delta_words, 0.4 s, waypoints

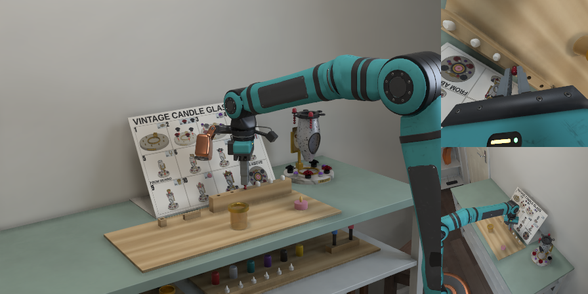R 48 543 1601, 0 100 0, -15 0 -99, 12. Camera 1424, -1 27 96, 100 4 0

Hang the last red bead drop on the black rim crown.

R right 18 up 68 away 21 close 12
